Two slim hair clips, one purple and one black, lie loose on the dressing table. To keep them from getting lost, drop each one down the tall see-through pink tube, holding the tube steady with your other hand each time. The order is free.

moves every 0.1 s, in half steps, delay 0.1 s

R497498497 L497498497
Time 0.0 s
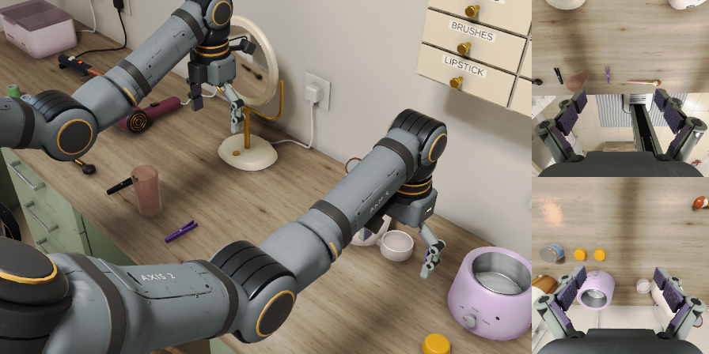C538 R546667412500600500430500572106e488623356 L470651490500600500570500428106e414619435

R497502497 L497502497
R497514497e503508503 L497514497e503510503
R497530497e503526503 L497530497e503526503
R499550499e503542503 L499550499e503544503
R499566499e503552503 L499566499e501554501
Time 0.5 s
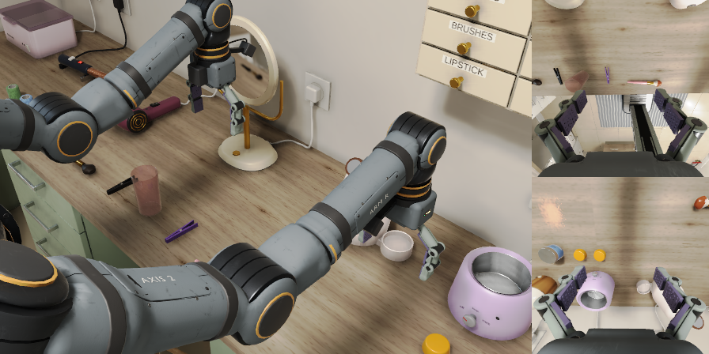C538 R546669412500600500430500572106e488625356 L470653490500600500570500428106e414620435

R499566499e503554503 L499566499e501556501
R499564499e501554501 L497566497e501556501
R497558497e503554503 L497558497e501554501
R497556497e503554503 L497558497e503554503
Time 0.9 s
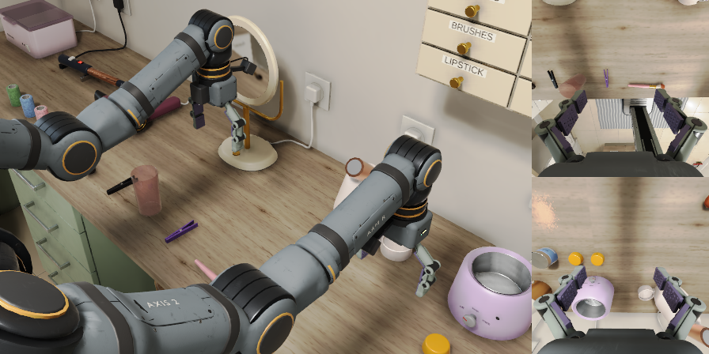C538 R546679412500600500430500572106e488634356 L470663490500600500570500428106e414629435

R497556497e503554503 L497556497e503554503
R497556497e503554503 L499556499e503554503
R499554499e503554503 L499554499e503554503
R499548499e504554504 L499548499e504552504
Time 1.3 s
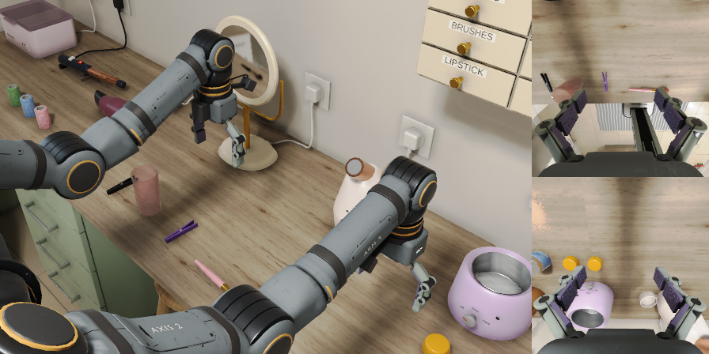C538 R546688412500600500430500572106e488643356 L470672490500600500570500428106e414639435

R499534499e504540504 L497534497e504538504
hold
hold
hold
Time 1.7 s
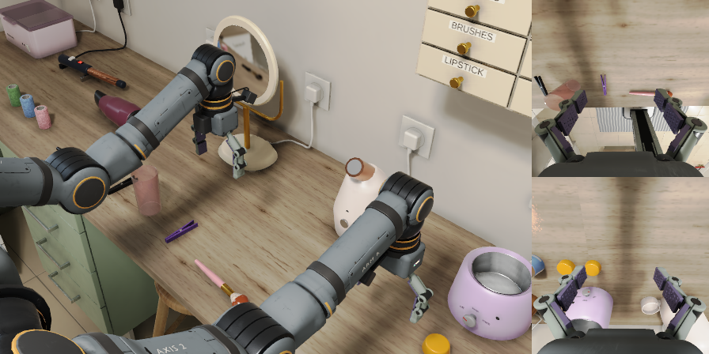C538 R546695413500600500430500572106e488651356 L470679490500600500570500428106e415646435

hold
hold
hold
R497498497 L472500506504506493488
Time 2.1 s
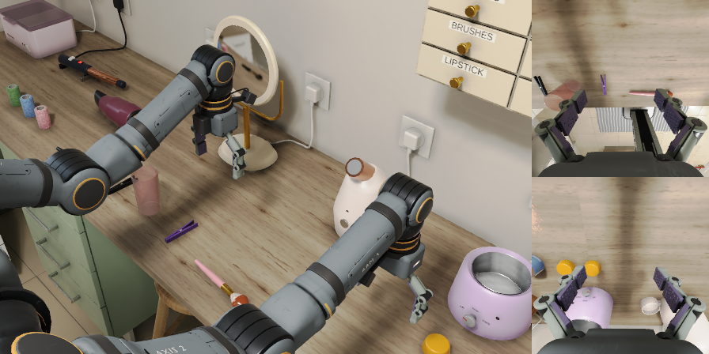C538 R546695412500600500430500572106e488651356 L470679490500600500570500428106e415646435

L444502515507510487500
L414506525512516481500
L394508531515520476500
L386510534517524474500
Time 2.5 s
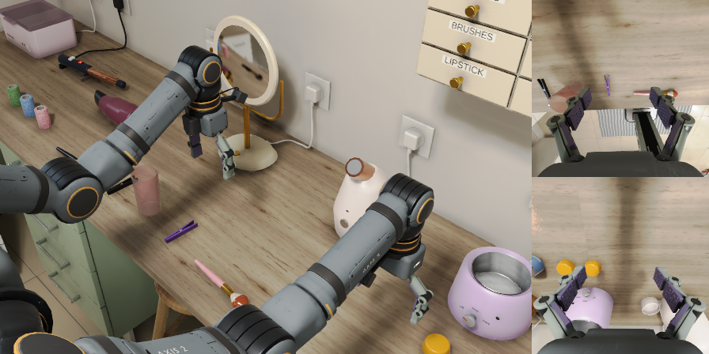C538 R546695412500600500430500572106e488651356 L465679492505600503567499426094e409652436

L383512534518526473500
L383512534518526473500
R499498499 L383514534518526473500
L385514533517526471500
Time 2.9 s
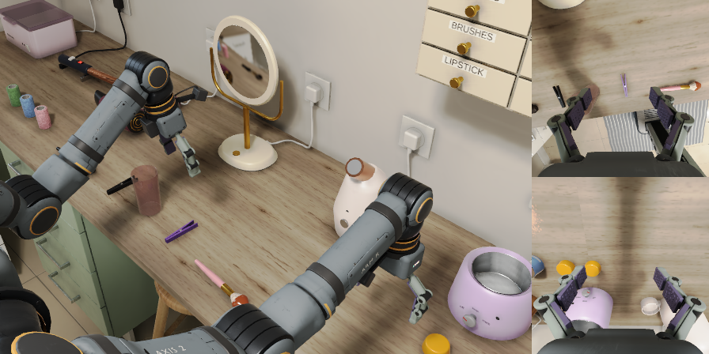C538 R546695412500600500430500572106e488651356 L447681498520597511557497418094e386663439

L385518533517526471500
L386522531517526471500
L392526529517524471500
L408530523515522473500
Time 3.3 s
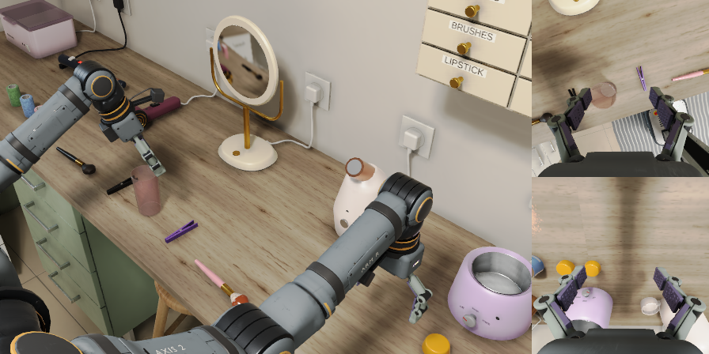C538 R546695413500600500430500572106e488651356 L430685503535592516545498410094e354661442

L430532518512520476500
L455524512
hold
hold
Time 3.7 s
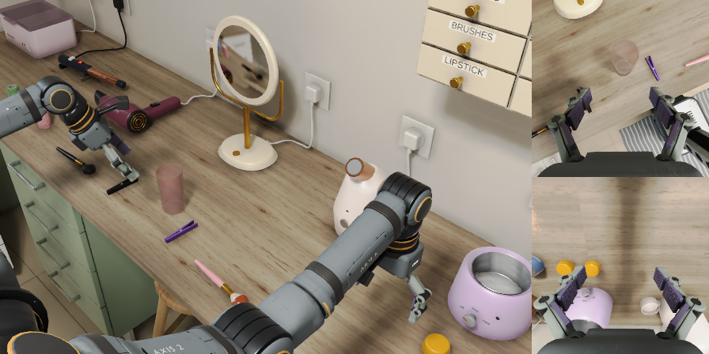C538 R546695412500600500430500572106e488651356 L418690506549586517534500406094e329646443

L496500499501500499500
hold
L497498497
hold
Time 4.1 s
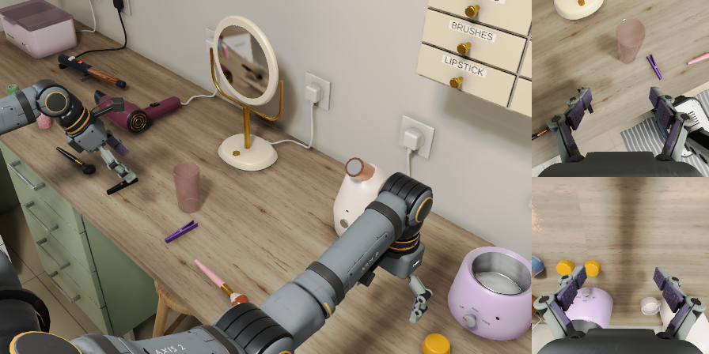C538 R546695413500600500430500572106e488651356 L417691507550585517533500406094e327643443

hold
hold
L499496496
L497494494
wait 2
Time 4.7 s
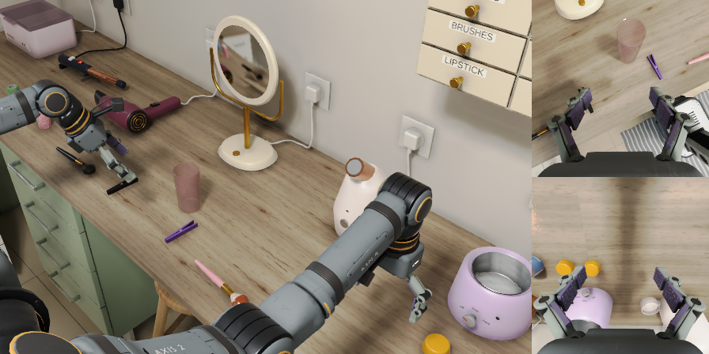C538 R546695413500600500430500572106e488651356 L417690507550585517533500406094e327643443

hold
hold
L527496498
L557496502
L589498506
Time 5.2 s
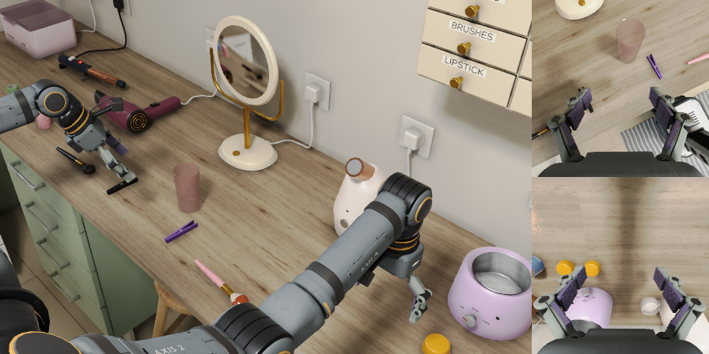C538 R546695413500600500430500572106e488651356 L417690507550585517533500406094e327643443

L609500508
L618504508
L619510509
L605532510
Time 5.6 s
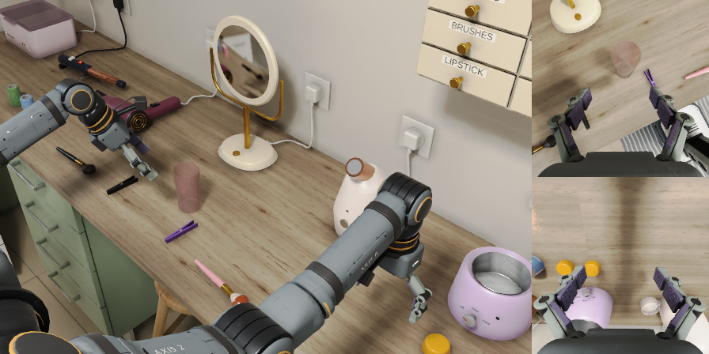C538 R546695413500600500430500572106e488651356 L431691509550585517533499406094e347659441

L585556510501500501486
L562566510
L544562509
L526542505
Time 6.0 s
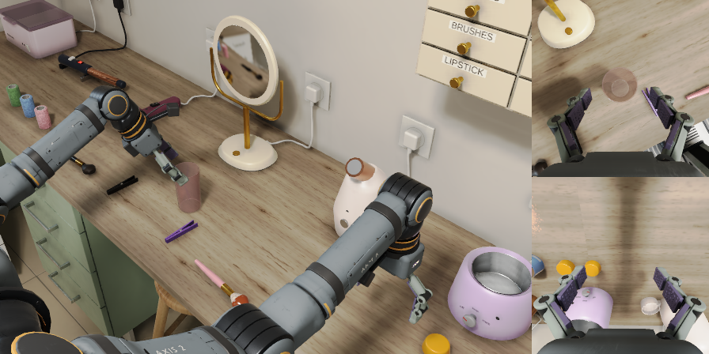C538 R546695412500600500430500572106e488651356 L445697511550585517533499406094e366665439

L513522501
hold
hold
L499500499500500500460
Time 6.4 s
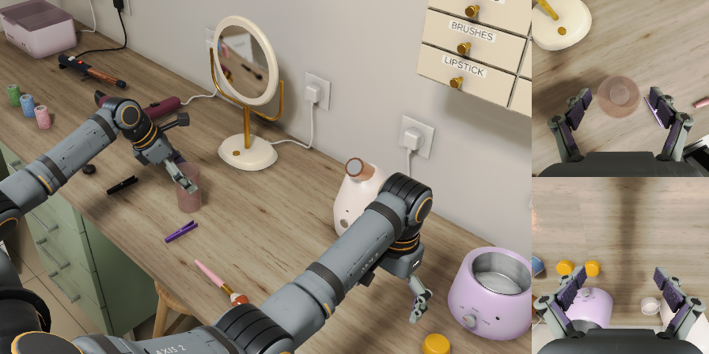C538 R546695413500600500430500572106e488651356 L449703512550585517533500406092e371666438

L499498499500500500467
hold
hold
hold
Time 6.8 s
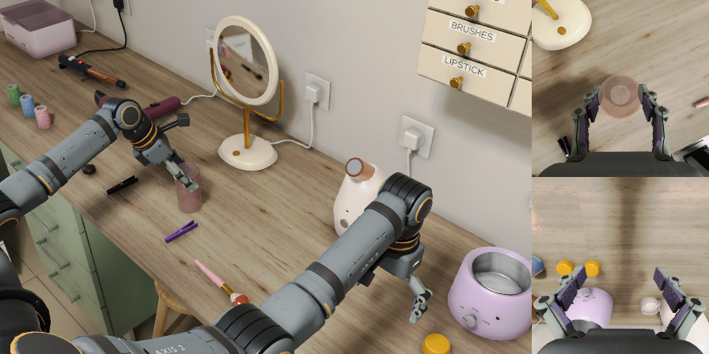C538 R546695413500600500430500572106e488651356 L449703512550585517533500406059e371666438

hold
hold
R485500504502508507492 L511480486501506499500
R471502513503518514500 L525464469501510499500
R456504522505528524500 L547454446501518499500
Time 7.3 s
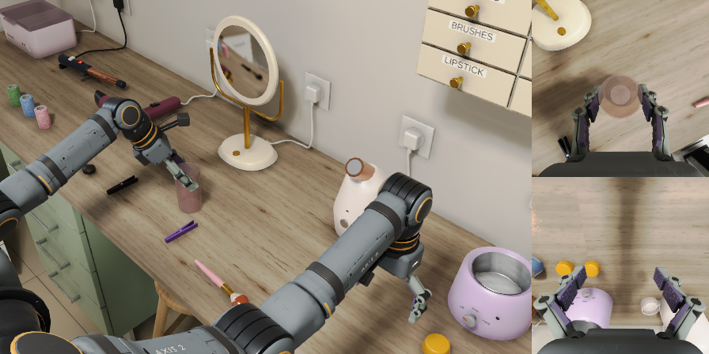C538 R545695413499600500431499573106e488651356 L449702511550585517532500405059e371666438

R451504522505536530500 L564458425500522500500
R449506523505540535500 L578468411500526500500
R449504523505542535500 L586478402500526500500
R448504525506542537500 L589486397500526500500
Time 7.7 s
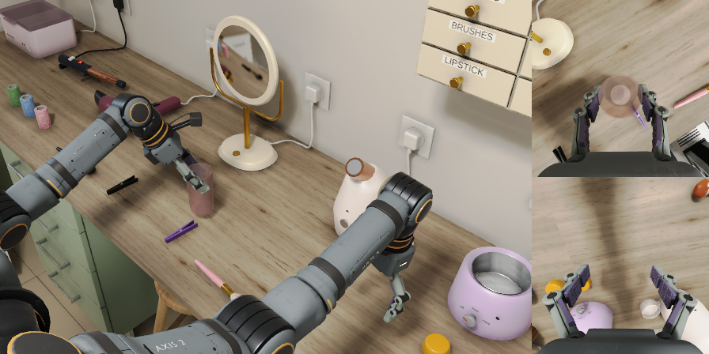C538 R538696417484599504447488584098e489649357 L459696501552585512521501402059e376668435

R448502525506542537500 L590490395500526500500
R449502526506542537500 L590492395500528500500
R449502526506542537500 L590496395499528499500
R449504526506542537500 L590498395499528499500
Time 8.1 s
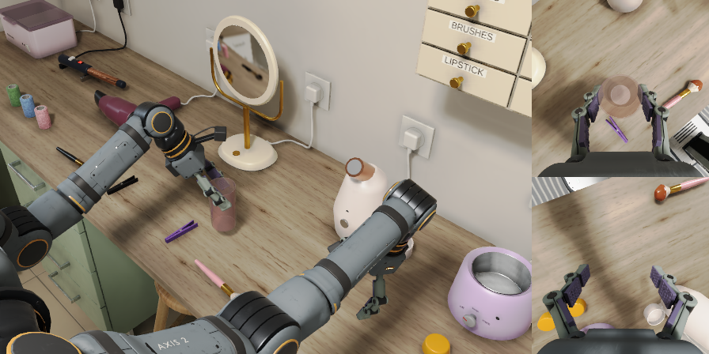C538 R531697421468594512470478593098e490647358 L473695485553585505508501400059e387671428

R447504526506542537500 L589500397497526500500
R448504525506542537500 L586502400500526500500
R449502526506542537500 L579506407500526500500
R449502526506542537500 L567520423500524500500
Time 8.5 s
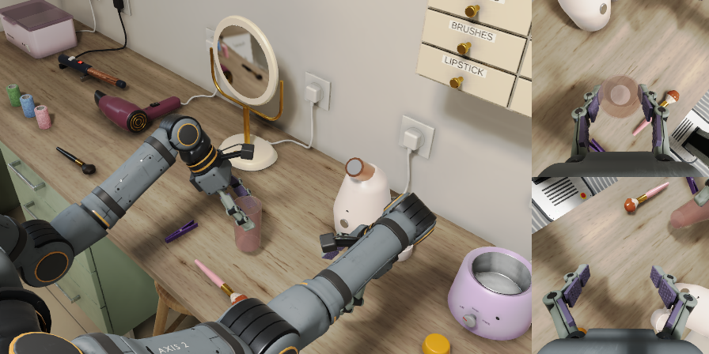C538 R523698426454586523496472596098e490649356 L486696470553585497494500400059e399671419

R449502526505542535500 L549532441500522500500
R448504528505542535500 L529538464
R448504528506542534500 L514534480
R451502528506538534500 L504524490
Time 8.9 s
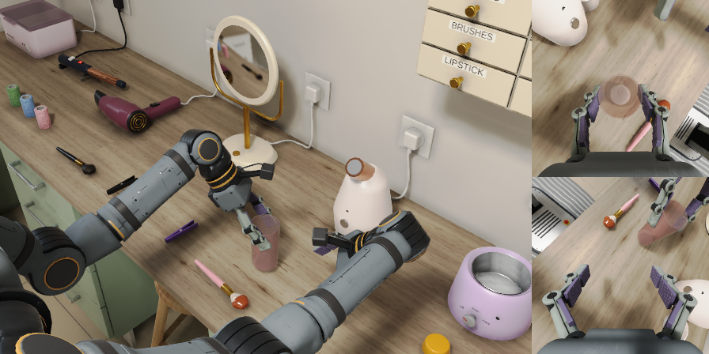C538 R516699430446576536522471593098e488654354 L494701461552585491483500402059e405670413

R454502525506534528500 L500512494500502500523
R466500517505524521500
hold
hold
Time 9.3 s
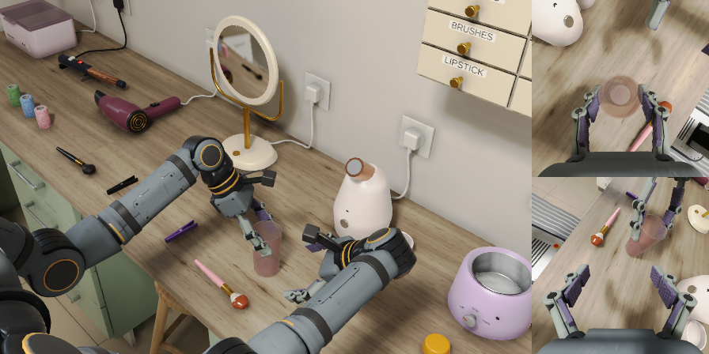C538 R510700434443567548542474587098e483660350 L495703461552585490482500402059e405670412

hold
hold
hold
hold
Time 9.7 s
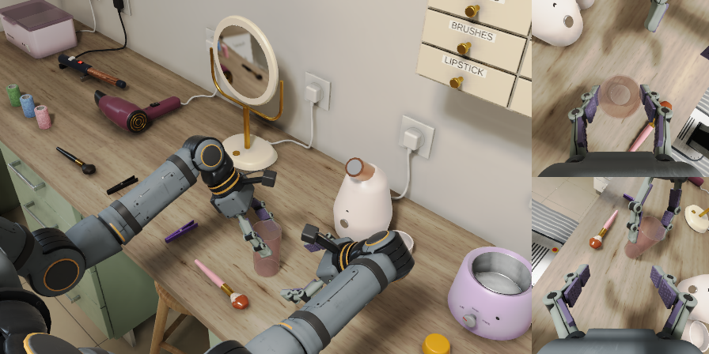C538 R509700434443566549544474586098e483661350 L495703461552585490481500402070e406670413

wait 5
L497498500
R494496497
hold
L497498500
